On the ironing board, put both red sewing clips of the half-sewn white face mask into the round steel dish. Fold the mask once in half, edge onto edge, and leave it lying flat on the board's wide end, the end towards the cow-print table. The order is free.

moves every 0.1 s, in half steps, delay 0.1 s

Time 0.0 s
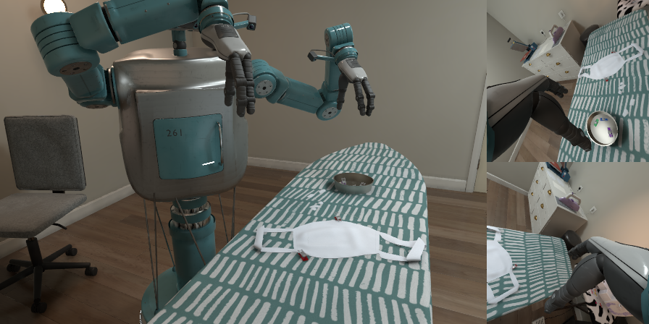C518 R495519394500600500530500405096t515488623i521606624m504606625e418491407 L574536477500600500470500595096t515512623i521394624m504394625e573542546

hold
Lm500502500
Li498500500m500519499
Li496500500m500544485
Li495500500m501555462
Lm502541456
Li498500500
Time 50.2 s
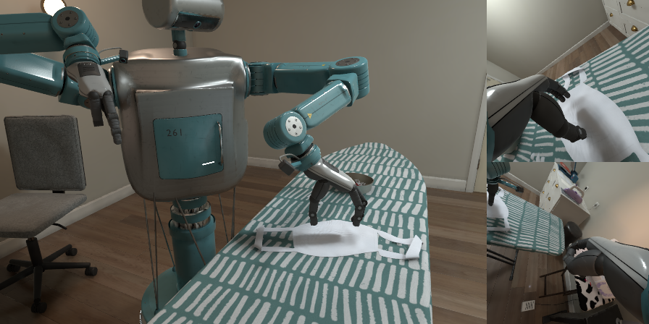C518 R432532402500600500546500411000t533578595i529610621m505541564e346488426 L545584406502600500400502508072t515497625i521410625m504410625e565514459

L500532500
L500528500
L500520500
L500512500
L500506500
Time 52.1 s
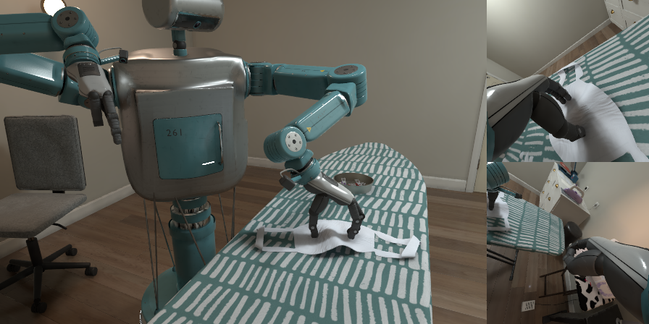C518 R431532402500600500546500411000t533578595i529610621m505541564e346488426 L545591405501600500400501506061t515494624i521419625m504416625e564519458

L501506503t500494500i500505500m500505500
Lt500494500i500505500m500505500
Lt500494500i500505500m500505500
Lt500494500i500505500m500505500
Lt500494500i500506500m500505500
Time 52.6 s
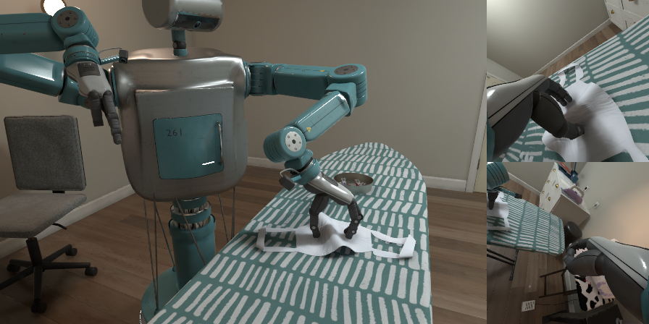C518 R431532402500600500546500411000t533578595i529610621m505541564e346488426 L545591406501600500400501506051t515490624i521424626m504423625e564519458

Li500506500m500505500
Lt500494500i500506499m500505500
Li500507499m500505500
Lt501494500i500506500m500505500
Li500504500m500505500
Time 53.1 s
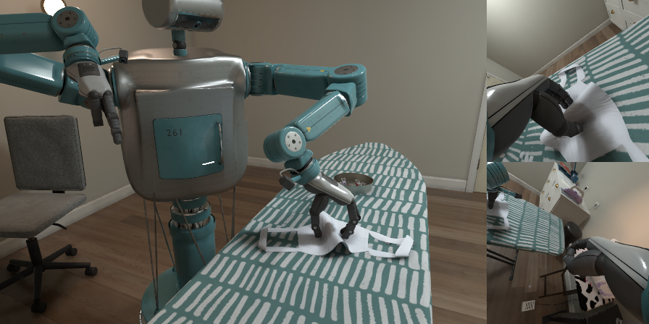C518 R431532402500600500546500411000t533578595i529610621m505541564e346488426 L545591406501600500400501506040t514486624i521431625m504431625e564519458

Lt501494500i500504500m500505500
Lt500494500i500506500m500505500
Lm500505500
Lt500493500i500506500m500505500
Lt500494500i500507500m500505500
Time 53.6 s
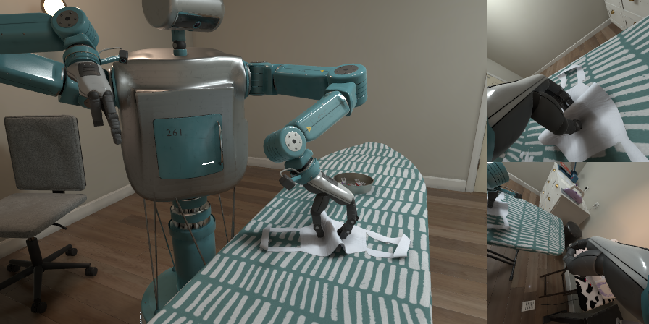C518 R431532402500600500546500411000t533578595i529610621m505541564e346488426 L545591406502600500400502506029t515481624i521436626m504438625e564519458

Lt500494500i500507499m500505500
Lt500493500i500502499m500505500
Lt500494500m500505500
Lt501493500m500505500
L502508501t501493500m500506500
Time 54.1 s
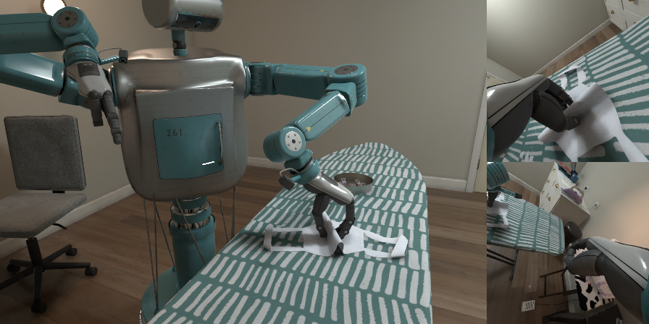C518 R431532402500600500546500411000t533578595i529610621m505541564e346488426 L545591405501600500400501506017t514474625i521439625m504446626e564519458

Lt501492500m500506500
Lt501497499m500506499
Lt501487497i500506498m500503498
Lt502478494i499512497m501504497
Lt503473491i499515495m501505497
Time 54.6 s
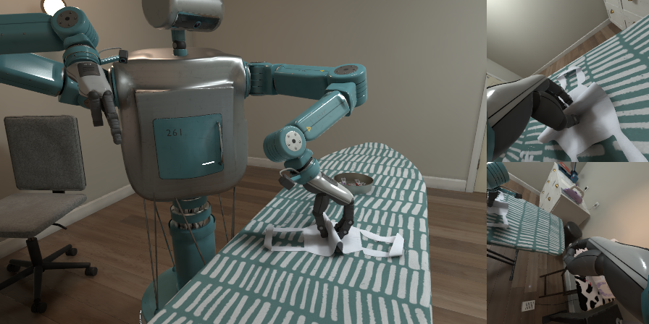C518 R431532402500600500546500411000t533578595i529610621m505541564e346488426 L545591405501600500400501506006t514468624i521442624m504453624e564519458

hold
L502494501m500506497
L502474501
L500444500499504497500t502482493i499508497m500507497
L497418501498514492500i499509497e510450511
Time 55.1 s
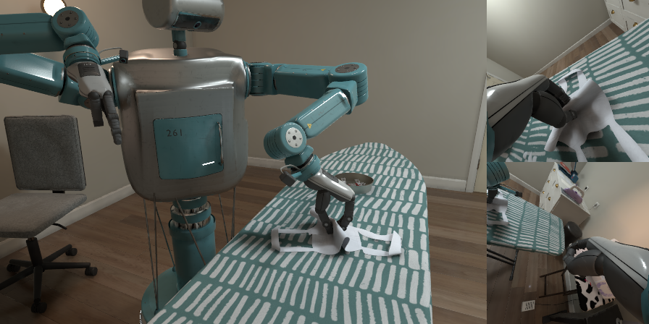C518 R432532402500600500546500411000t533578595i529610621m505541564e346488426 L545588406502600500400502506000t515462623i521448623m504452624e565518458

L499400502497520489500t502482493m501507497e507438511
L499394502497522486500t502481492i500510496m501508496e505424515
L498390499498524485500e497404517
L497390501498524485500e492404521
L497414501498518487500e497432521
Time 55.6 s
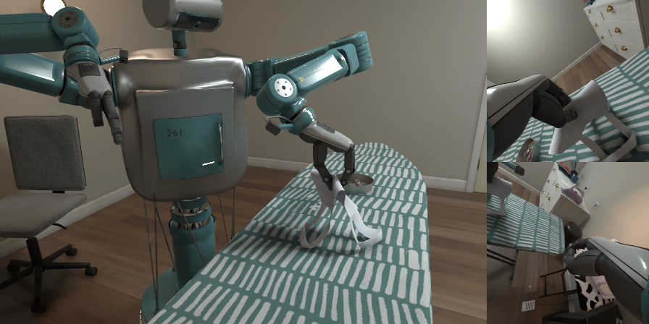C518 R432532402500600500546500411000t533578595i529610621m505541564e346488426 L545560406513599496404514525000t516462623i521448624m506453625e566500462

L499458502
L500492500501502498500
hold
hold
hold
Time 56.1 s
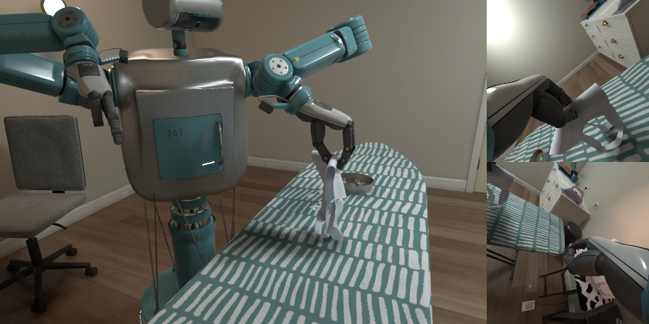C518 R432532402500600500546500411000t533578595i529610621m505541564e346488426 L545552406517598494407518531000t516462623i521448624m507453625e565491464

hold
hold
hold
hold
hold
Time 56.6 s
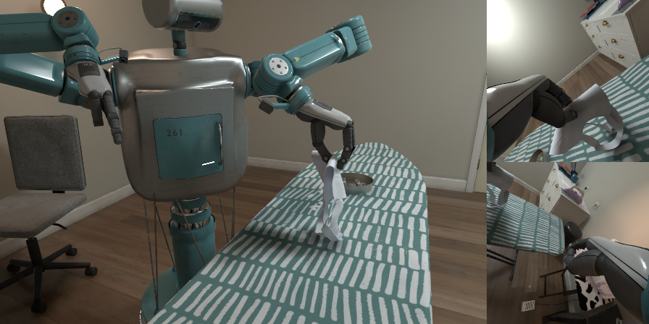C518 R432532402500600500546500411000t533578595i529610621m505541564e346488426 L545552406517598494407518531000t516462623i521448624m507453625e565491464

hold
hold
hold
hold
hold
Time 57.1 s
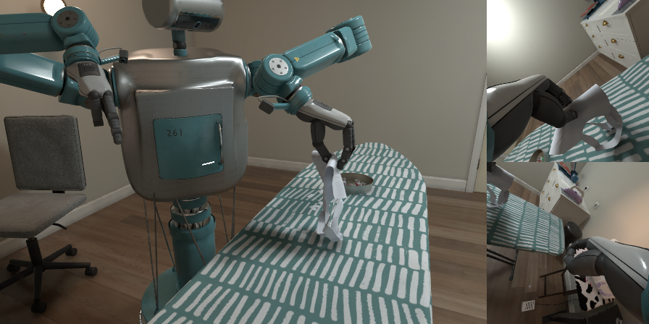C518 R432532402500600500546500411000t533578595i529610621m505541564e346488426 L545552406517598494407518531000t516462623i521448624m507453625e565491464

hold
hold
hold
hold
hold
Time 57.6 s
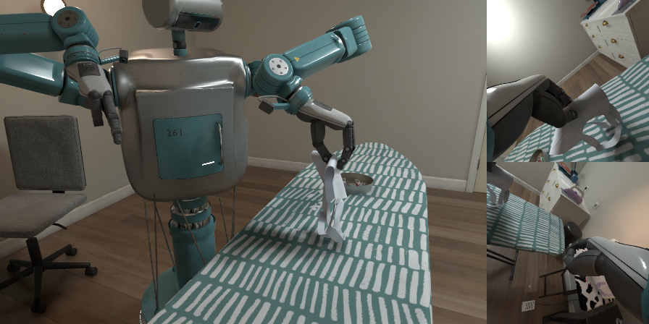C518 R432532402500600500546500411000t533578595i529610621m505541564e346488426 L545552406517598494407518531000t516462623i521448624m507453625e565491464

hold
hold
hold
hold
hold
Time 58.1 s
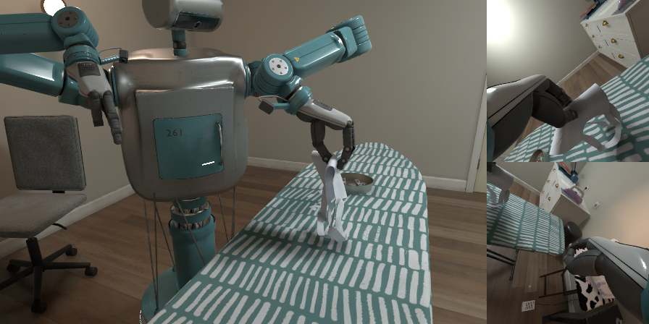C518 R432532402500600500546500411000t533578595i529610621m505541564e346488426 L545552406517598494407518531000t516462623i521448624m507453625e565491464

hold
hold
hold
hold
hold
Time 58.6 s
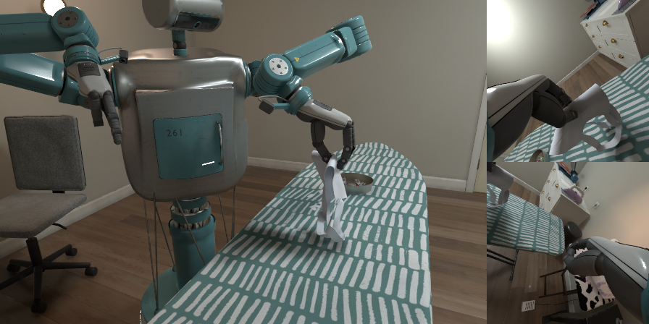C518 R432532402500600500546500411000t533578595i529610621m505541564e346488426 L545552406517598494407518531000t516462623i521448624m507453625e565491464

hold
hold
hold
hold
hold
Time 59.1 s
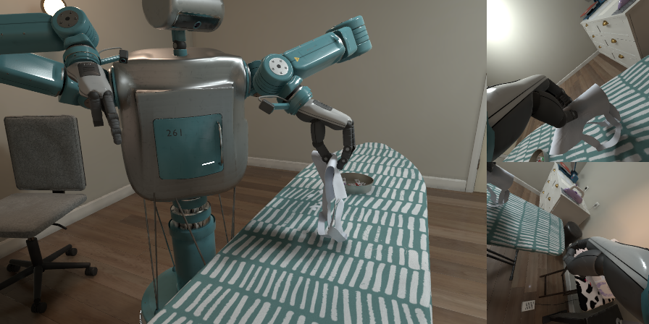C518 R432532402500600500546500411000t533578595i529610621m505541564e346488426 L545552406517598494407518531000t516462623i521448624m507453625e565491464

hold
hold
hold
hold
hold
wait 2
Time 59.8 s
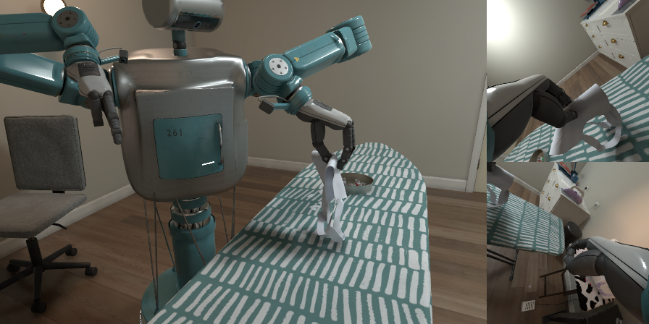C518 R432532402500600500546500411000t533578595i529610621m505541564e346488426 L545552406517598494407518531000t516462623i521448624m507453625e565491464

hold
hold
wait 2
L503500453499504495500
L505500407496508488500
L504500388494508487500
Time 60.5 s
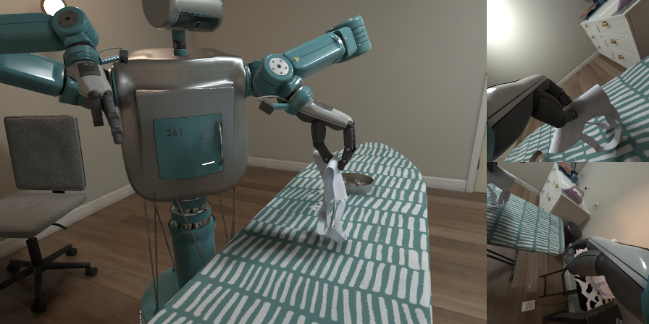C518 R432532402500600500546500411000t533578595i529610621m505541564e346488426 L545552402518598494407519532000t516462623i521448624m507453625e564491462

L506500389492508486500e445514448
L508498390492508486500e439514450
L506498389492510486500e437518453
L504500388492510486500
L505500391493510484500
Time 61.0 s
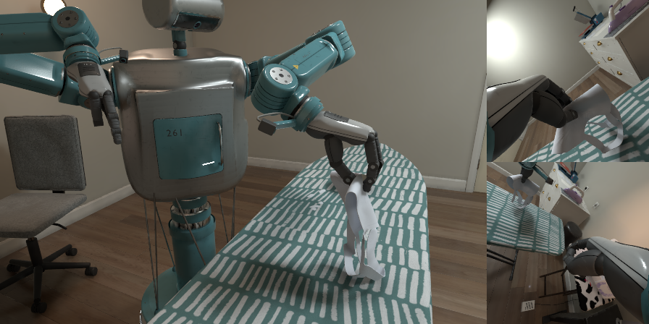C518 R432532402500600500546500411000t533578595i529610621m505541564e346488426 L547552373529595487413532537000t516462623i521448624m507453625e548496449

L505502398492508486500
L503502406492508486500
L494512429493508489500
L479530457493506489500
L462548489495502490500e465552493
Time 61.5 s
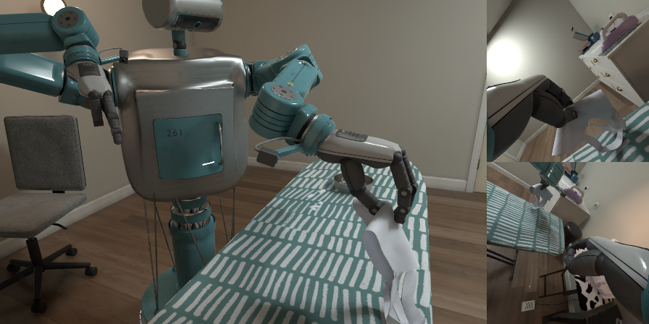C518 R432532402500600500546500411000t533578595i529610621m505541564e347488426 L548553347539590481420543541000t516462623i521448624m507453625e527509438

L447556515495502492500e498550499
L438554530497502493500e512546503
L433546537496500495500e506546501
L429544537496500495500e495550504
L429542537497500493500e485556505
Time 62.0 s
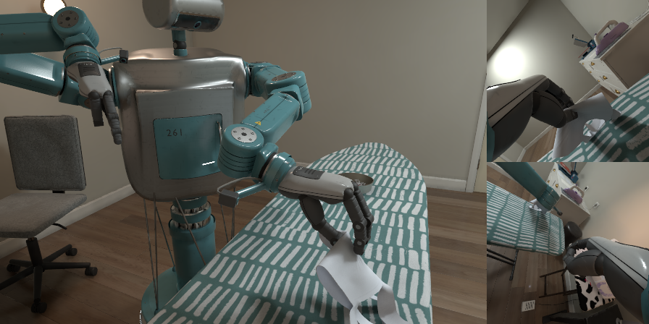C518 R432532402500600500546500411000t533578595i529610621m505541564e346488426 L534566351545586476424550540000t516462623i521448624m507453625e524522438

L431542538499500495500e475556506
L434544535498498496500e471548506
L437544532498500496500e465542507
L442544530499500495500e464542509
L446542528
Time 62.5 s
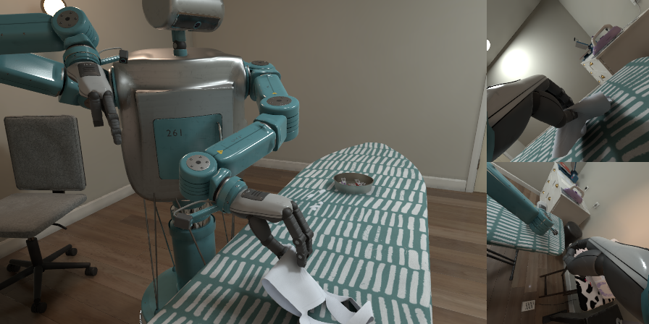C518 R432532402500600500546500411000t533578595i529610621m505541564e346488426 L516577360548584474426555539000t516462623i521448624m507453625e518535439

L446544528499500497500
L450538526
L454532526499500497500e461530514
L468522518e472526511
hold
